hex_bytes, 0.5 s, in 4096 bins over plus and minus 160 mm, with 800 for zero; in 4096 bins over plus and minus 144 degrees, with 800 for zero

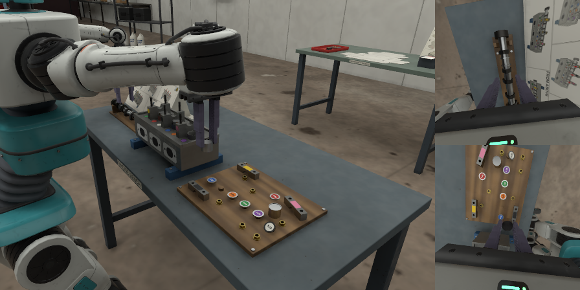R -24 352 768, 0 100 0, -80 0 -60, 30. L -389 419 1329, 0 100 0, 80 0 60, 45. Base. Camera 504, 0 43 90, 100 -1 0

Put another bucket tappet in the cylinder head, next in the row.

2EE6C655E800800800FFF800800800800800800A50800800800
